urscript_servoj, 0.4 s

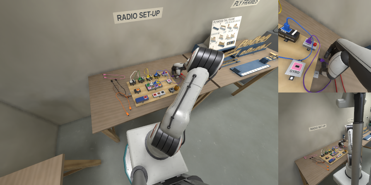R joints 44 40 88 -123 -37 114, 628 -406 9, -1 3 -100, 100 -8 -1, 7, tips 25 46 154, 25 88 157, 8 61 105, -14 57 93, -31 56 85. Torso joints 508. Base. Camera 12 136 715, 57 -14 -81, -25 -97 0
servoj([0.7715, 0.7010, 1.5327, -2.1407, -0.6525, 1.9846])
rq_move(241)
set_thumb([0.025, 0.046, 0.154])
set_index([0.025, 0.088, 0.157])
set_middle([0.008, 0.061, 0.105])
set_ring([-0.014, 0.057, 0.093])
set_little([-0.031, 0.056, 0.085])
set_torso([0.508])
set_base([0.000, 0.000, 0.0000])

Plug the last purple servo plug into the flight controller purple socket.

servoj([0.7697, 0.7283, 1.5353, -2.1034, -0.6324, 1.9313])
set_index([0.025, 0.087, 0.157])
set_middle([0.008, 0.061, 0.106])
set_little([-0.030, 0.056, 0.084])
set_base([0.000, 0.000, 0.0001])
